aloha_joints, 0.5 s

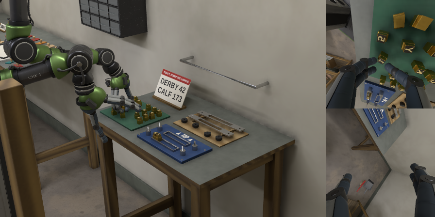R joints 2 -31 134 0 -102 0, 361 -231 229, 67 -2 -74, 74 -2 67, 126, tips 0 -75 146, 12 74 147, -12 74 147. L joints 25 -15 94 11 -47 -167, 385 297 42, 3 -35 -94, 80 57 -19, 17, tips 0 18 145, 12 -17 147, -12 -16 147. Torso joints 825. Base. Camera 348 -1615 888, 10 91 -41, 99 -13 -4
[0.438, -0.267, 1.643, 0.184, -0.822, -2.907, 0.14, 0.000, 0.018, 0.145, 0.012, -0.017, 0.147, -0.012, -0.016, 0.147, 0.038, -0.535, 2.347, 0.000, -1.774, -0.007, 1.00, 0.000, -0.075, 0.146, 0.012, 0.074, 0.147, -0.012, 0.074, 0.147, 0.825, 0.000, 0.000, 0.000]

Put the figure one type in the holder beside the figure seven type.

[0.438, -0.259, 1.611, 0.188, -0.796, -2.913, 0.00, 0.000, 0.008, 0.143, 0.012, -0.007, 0.144, -0.012, -0.008, 0.145, 0.038, -0.535, 2.347, 0.000, -1.774, -0.007, 1.00, 0.000, -0.075, 0.146, 0.012, 0.074, 0.147, -0.012, 0.074, 0.147, 0.825, 0.000, 0.000, 0.000]
